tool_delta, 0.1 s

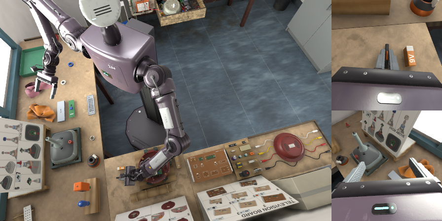R -766 951 566, -35 57 -74, -90 0 43, 110. L -326 1238 109, -73 68 -3, -4 0 100, 8. Base. Camera 1255, -3 91 42, 100 3 0

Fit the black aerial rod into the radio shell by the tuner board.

R500500500 L515499482500500500492 B500500500
